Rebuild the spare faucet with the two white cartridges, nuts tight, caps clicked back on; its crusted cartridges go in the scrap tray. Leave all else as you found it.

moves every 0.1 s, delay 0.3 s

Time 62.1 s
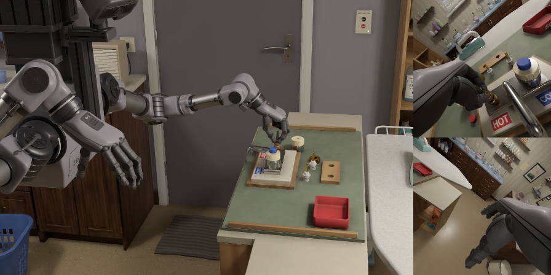C523 R448628502500600500598500478096t515488623i526605624m505606625r484606622l460602603e371627470 L554706715507600499402507521004t516461622i522440624m505443623r488456555l472460551e449680730

L502479493
L505477484500501501500
L510483470500503501500
L513492458500505500500
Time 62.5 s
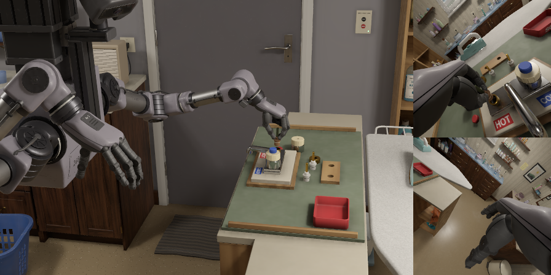C523 R448628502500600500598500478096t515488623i526605624m505606625r484606622l460602603e371627470 L554701714507600499402507521004t516461622i522440624m505443623r488456555l472460551e450678730

L515498450500506500500t503476488i499515494m500511494r500501501
L516499448500506500500t502479490i499513495m500510495
L517500446500506500500
L517500445500506500500
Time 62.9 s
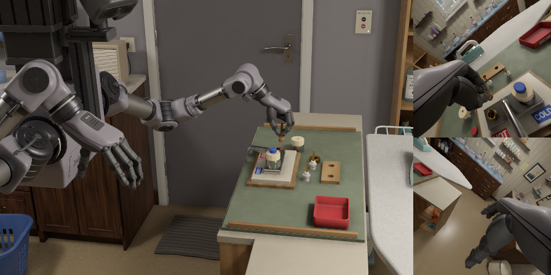C523 R448628502500600500598500478096t515488623i526605624m505606625r484606622l460602603e371627470 L558695700507600498404507526004t516461622i522440624m505443623r488456555l472460551e463689714

L517500446500506500500
L517500445501506500500
L517500445501506500500
L516500446500505500500
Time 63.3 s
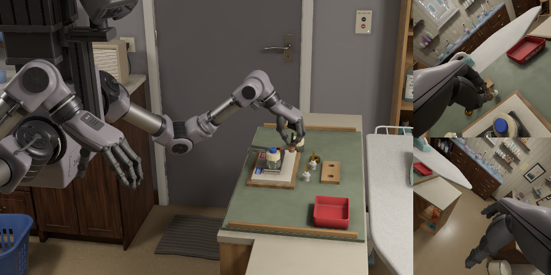C523 R448628502500600500598500478096t515488623i526605624m505606625r484606622l460602603e371627470 L564695678506600497406507534004t516461622i522440624m505443623r488457556l472460551e475696689

L516500447500505500500
L517500446500506500500
L517499446500506500500
L516500447500506499500
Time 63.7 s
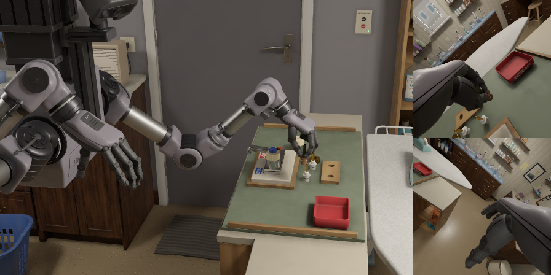C523 R448628502500600500598500478096t515488623i526605624m505606625r484606622l460602603e371627470 L570695655506600497409507541004t516461622i522440624m505443623r488457556l472460551e482695665

L515501449500507499500t502480491
L515505451500508500500
L514515457500505500500t502478490i499514495
L511526464t503474487i499516494m500512494
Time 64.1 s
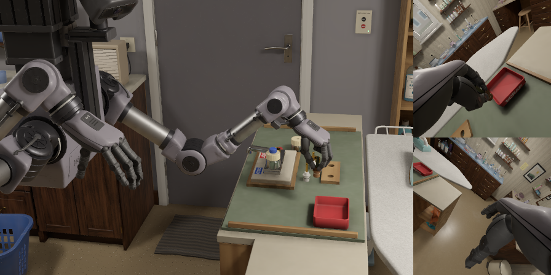C523 R448628502500600500598500478096t515488623i526605624m505606625r484606622l460602603e371627470 L576695632506600497413507550004t516461622i522440624m505443623r488457556l472460551e485688647

L506532477t503471484i499518492m500514492
L503529489t504469483i498519492m500515492
L501518498
Lt503475488i499515494m500512494r500500499
